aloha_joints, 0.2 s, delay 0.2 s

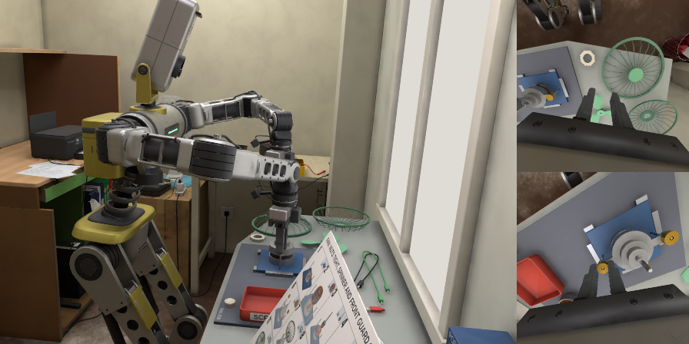R joints 93 29 -106 96 -89 75 -103, 449 -100 86, 0 0 -100, 18 98 0, 19. L joints 102 47 -100 113 -83 86 -135, 405 176 176, 0 0 -100, 34 94 0, 28. Torso joints 387. Base. Camera 544 -1234 579, -14 96 -25, 99 16 4
[1.777, 0.821, -1.742, 1.964, -1.449, 1.499, -2.358, 0.26, 1.617, 0.497, -1.848, 1.671, -1.558, 1.313, -1.796, 0.17, 0.387, 0.000, 0.000, 0.000]

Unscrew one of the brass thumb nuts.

[1.773, 0.821, -1.745, 1.964, -1.454, 1.494, -2.358, 0.26, 1.606, 0.500, -1.840, 1.669, -1.566, 1.313, -2.700, 0.13, 0.390, 0.000, 0.000, 0.000]
